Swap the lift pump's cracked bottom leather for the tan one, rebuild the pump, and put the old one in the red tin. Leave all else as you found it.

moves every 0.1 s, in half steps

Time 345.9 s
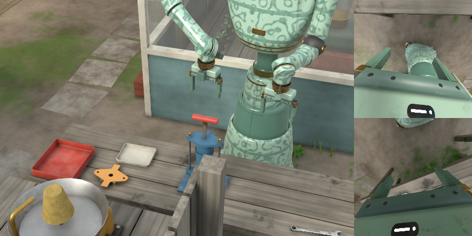C536 R523776669500600499586500449110e485682716 L593782637500600499414500551110e635736696

hold
L496498498
L486490492497504503500
L466476483492512508500e500498480
L444460473485520513500e503496464
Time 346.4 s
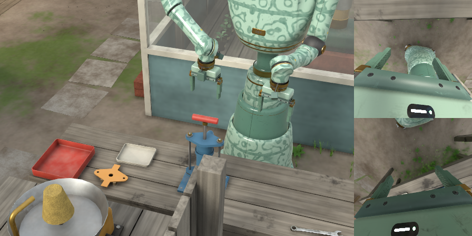C536 R523776669500600499586500449110e485682716 L588779634496600496417500556110e634736694

L422444468482528516500e502492451
L405430467479538519500e499488436
L393420475476546520500e500482426
L390414487475552522500e501476418
L391412500474558519500e504468410
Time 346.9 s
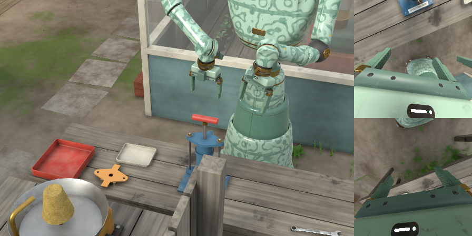C536 R523776669500600499586500449110e485682716 L562760628475595481444502583110e634732678

L401418518476562516500e507458403
L418432534478564510500e511448400
L442452542480566502500e515440402
L471474546483564495500e520432404
L501496542488560488500e525424408
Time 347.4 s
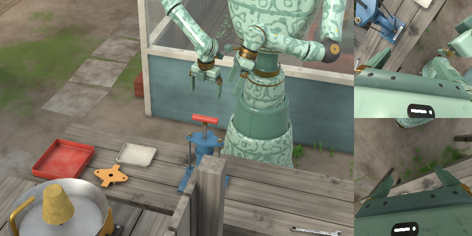C536 R523776669500600499586500449110e485682716 L546747638462591481497519598110e636718653

L529514534493552482500e530418415
L556528522497546477500e535414424
L577534509500536474500e540412434
L592536499504528471500e541414446
L602534490506520472500e542418455
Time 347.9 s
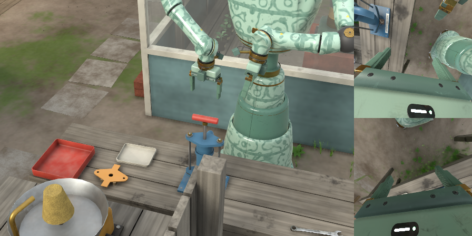C536 R523776669500600499586500449110e485682716 L563755641478597490534517592110e645697635

L607530485508512473500e542424464
L603524484509506475500e540432474
L594518484510500478500e537438481
L582512488510498482500e532450488
L567508492508496486500e526462491
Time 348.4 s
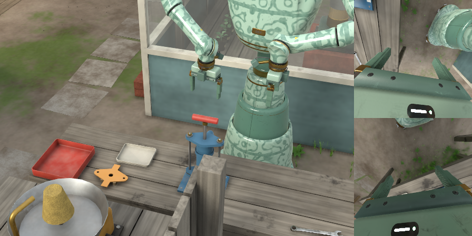C536 R523776669500600499586500449110e485682716 L587760637496600498539504592110e655681628

L550504496507496490500e515474496
L532502497503498493500e510484498
hold
hold
hold
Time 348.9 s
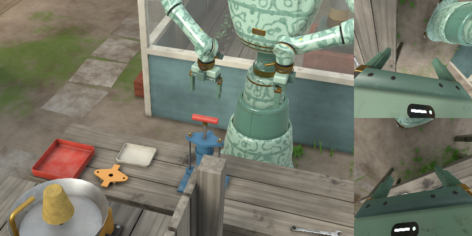C536 R523776669500600499586500449110e485682716 L592761636500600500538500593110e658677628

R491494507500512500460
R477488514500528500460
R455480528500552500460
R438474538500574500473
R423468547500592500500
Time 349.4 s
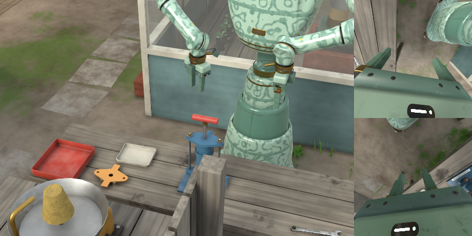C536 R513772675500600499557500418044e478680724 L592761636500600500538500593110e658677628

R418466549500598500500
R415466550502600501500 L502500501
R417468551502600501500
R422468549500594500500
R428470545500586500500
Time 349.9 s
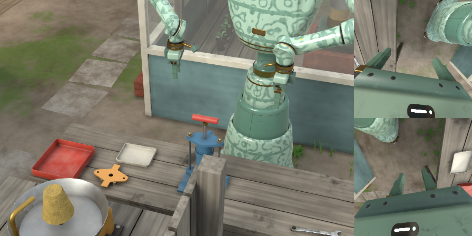C536 R491763688500600499474499404044e468676747 L592761636500600500538500593110e658677628

R446478533502564501500
R467486521502542501500
R485494509500520500500
R497498503500506500500
R500500500
hold
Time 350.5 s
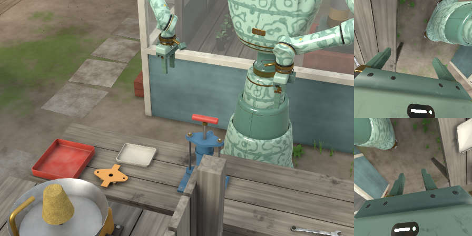C536 R485761692500600500449500414044e466675755 L592761636500600500538500593110e658677628

hold
B502499501
B505497504
B510495506
B514493509
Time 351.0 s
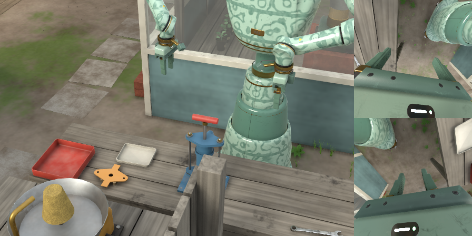C536 R483760689500600500450500413044e464675752 L591761635500600500537500593110e657677627

B518491511
B521489514
B523488515
B525487517
B528485518
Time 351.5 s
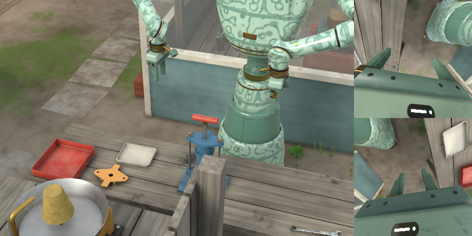C536 R475761676500600500455500411044e453675739 L586761628500600500532500595110e652677624

B530485519
B530485519
B530485519
B530484519
B529485519
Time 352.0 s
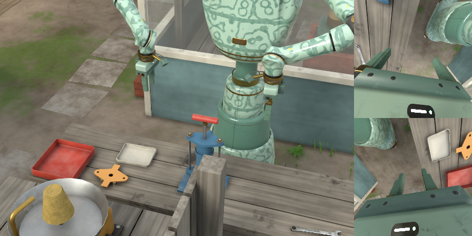C536 R465761658500600500461500408044e439675719 L579761617500600500525500597110e645677618

B527486518
B525487516
B523488514
B519490512
B516492511
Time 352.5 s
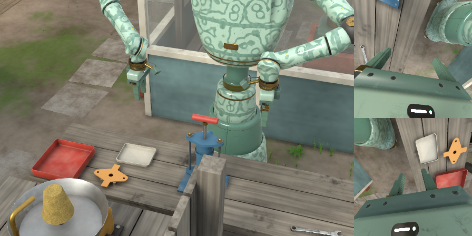C536 R458761643500600500466500406044e428675703 L574761609500600500520500598110e640677613

B512494508
B508496505
B504498502
hold
R501498503
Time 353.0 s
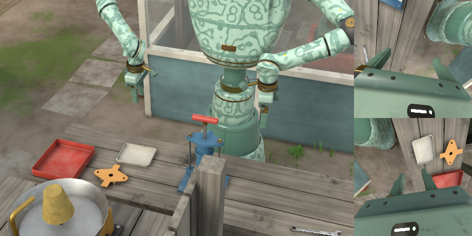C536 R457761640500600500467500405044e425675697 L573761607500600500519500598110e639677612

hold
hold
hold
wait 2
Re497504501 L500498500e503502499
R500498500 Le503504497
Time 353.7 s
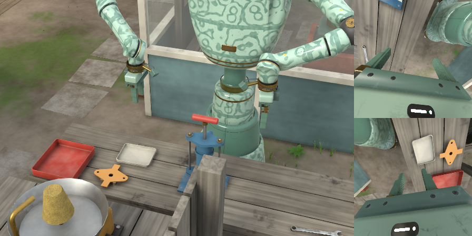C536 R457761640500600500467500405044e425675698 L573761607500600500519500598110e639677612

Re497508503 Le503508497
Re497508503 Le505508498
Re495510502 Le505510498
Re494514504 L502498501e504510495
Re494516504 Le504510495
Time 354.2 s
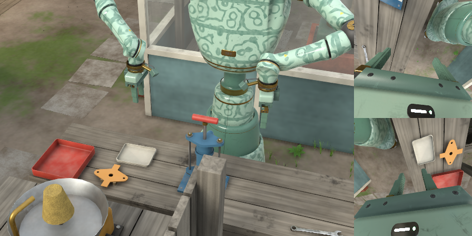C536 R457761640500600500467500406044e424678698 L573761607500600500519500598110e640679611

R500496500e494516504 Le504514495
Re492518503 Le505516493
Re492520503 L499498502e505516493
Re491522505 Le505516493
Re494522504 Le505516493
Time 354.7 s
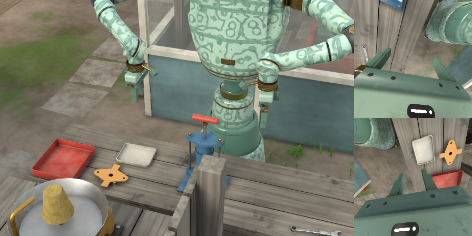C536 R457760640500600500467500405044e422682700 L573761607500600500519500598110e642683609

Re492524503 Le505518493
Re492526503 L500498500e505520493
Re492528503 Le505520493
Re492526503 Le505518493
R500498500e493526501 Le503518493
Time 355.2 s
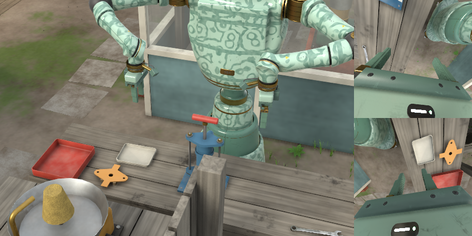C536 R457760640500600500467500405044e420689701 L573760607500600500519500598110e643688608

Re493528501 Le503520493
Re493528501 Le503520493
Re493528501 Le503520493
Re494530499 L500500500e503520493
Re494530499 Le503520493
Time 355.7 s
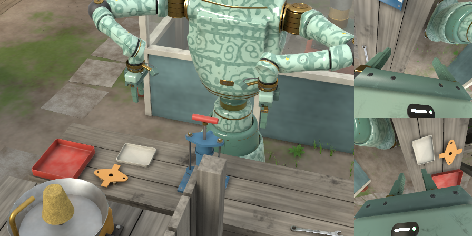C536 R457760640500600500467500405044e419697701 L573760607500600500519500598110e644693606

Re494530499 Le501518492
Re494530498 L500498500e501520492
Re494532498 Le501520492
Re495532496 Le503518493
Re495530496 Le501518494
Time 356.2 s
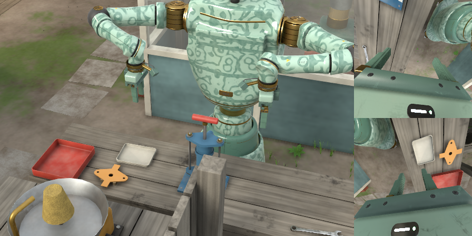C536 R457760640500600500467500406044e417705701 L573760607500600499519501598110e645698604

Re495526496 Le501518494
Re495526496 Le501518494
R500502500e496526494 L500502500e501516494
Re496524494 Le501514494
Re494524493 Le499516493
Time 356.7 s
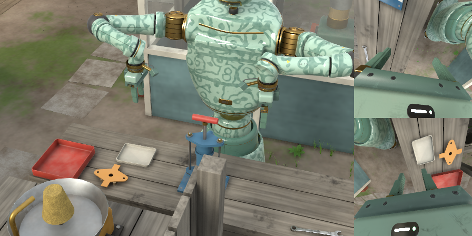C536 R457760640500600500467500406044e416711700 L573761607500600499519501598110e645703603

Re494528493 Le501518494
L500500500
Re498516495 Le499510497
Re498514495 Le499508497
R502504501
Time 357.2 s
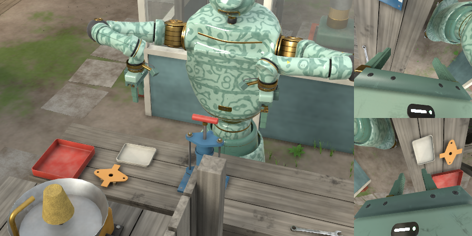C536 R457760640500600500467500406044e415717698 L573761607500600499519501598110e645706602

hold
Re498506499 L500502500e499504497
hold
L500502500
hold
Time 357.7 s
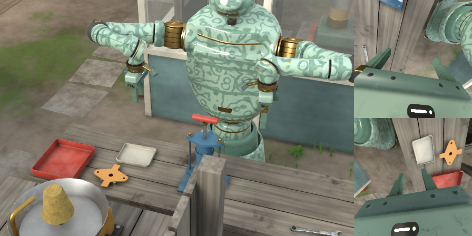C536 R457761640500600500467500406044e415718698 L573761607500600500519500598110e645706601

hold
R499500502 L508506486500500500460
L519516467500500500460
L532528442500500500460
L542538423500500500469
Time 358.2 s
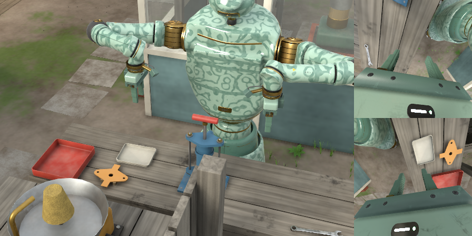C536 R457761640500600500467500406044e415718698 L578765598500600500519500598053e649710603

L549542412
L551544409
L552544407
L552544407
L552544407
